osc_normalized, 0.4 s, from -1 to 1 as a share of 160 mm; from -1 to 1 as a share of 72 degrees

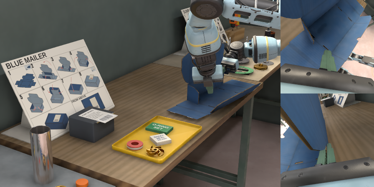R 520 -165 835, 13 91 -40, 99 -14 0, 3. L 429 110 870, 9 -56 -83, -92 -36 15, 0. Base. Camera -187 1602 1436, 50 -79 -34, -85 -53 0

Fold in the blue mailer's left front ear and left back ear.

[0.000, 0.000, 0.000, 0.000, 0.000, 0.000, 1.00, -0.222, 0.115, 0.063, 0.059, 0.165, 0.241, 1.00, 0.000, 0.000, 0.000]
